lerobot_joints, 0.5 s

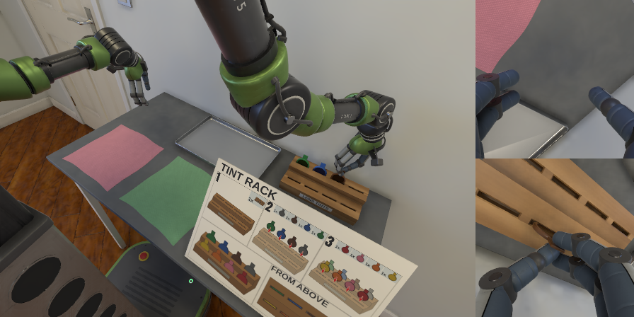R joints 37 21 57 -12 -54 -153, 490 -542 113, -11 19 -98, -49 84 22, 0, tips 0 -4 145, 12 7 147, -12 3 145. L joints -10 -13 103 -31 -50 -132, 474 197 168, 17 0 -99, 89 42 16, 69, tips 0 44 146, 12 -43 147, -12 -43 147. Torso joints 845. Base. Camera -113 -402 661, 65 23 -72, 40 -91 7
{"right_j1.pos": 37.4, "right_j2.pos": 21.3, "right_j3.pos": 57.4, "right_j4.pos": -12.1, "right_j5.pos": -53.8, "right_j6.pos": -152.5, "right_grip.pos": 0, "right_thumb_x.pos": 0.0, "right_thumb_y.pos": -4.1, "right_thumb_z.pos": 144.6, "right_index_x.pos": 11.5, "right_index_y.pos": 6.7, "right_index_z.pos": 146.5, "right_middle_x.pos": -11.5, "right_middle_y.pos": 2.9, "right_middle_z.pos": 145.5, "left_j1.pos": -10.4, "left_j2.pos": -13.0, "left_j3.pos": 103.4, "left_j4.pos": -30.9, "left_j5.pos": -50.1, "left_j6.pos": -131.8, "left_grip.pos": 55, "left_thumb_x.pos": 0.0, "left_thumb_y.pos": 43.6, "left_thumb_z.pos": 145.7, "left_index_x.pos": 11.5, "left_index_y.pos": -43.0, "left_index_z.pos": 146.5, "left_middle_x.pos": -11.5, "left_middle_y.pos": -43.0, "left_middle_z.pos": 146.5, "t1.pos": 845.0, "forward.pos": 0.0, "left.pos": 0.0, "turn_left.pos": 0.0}

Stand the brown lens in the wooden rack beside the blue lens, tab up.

{"right_j1.pos": 37.5, "right_j2.pos": 21.8, "right_j3.pos": 55.5, "right_j4.pos": -12.4, "right_j5.pos": -52.3, "right_j6.pos": -152.2, "right_grip.pos": 0, "right_thumb_x.pos": 0.0, "right_thumb_y.pos": -0.4, "right_thumb_z.pos": 142.8, "right_index_x.pos": 11.5, "right_index_y.pos": 1.2, "right_index_z.pos": 144.5, "right_middle_x.pos": -11.5, "right_middle_y.pos": -0.3, "right_middle_z.pos": 144.4, "left_j1.pos": -10.4, "left_j2.pos": -13.0, "left_j3.pos": 103.4, "left_j4.pos": -30.9, "left_j5.pos": -50.1, "left_j6.pos": -131.8, "left_grip.pos": 55, "left_thumb_x.pos": 0.0, "left_thumb_y.pos": 43.9, "left_thumb_z.pos": 145.7, "left_index_x.pos": 11.5, "left_index_y.pos": -43.3, "left_index_z.pos": 146.8, "left_middle_x.pos": -11.5, "left_middle_y.pos": -43.3, "left_middle_z.pos": 146.8, "t1.pos": 845.0, "forward.pos": 0.1, "left.pos": 0.0, "turn_left.pos": 0.0}
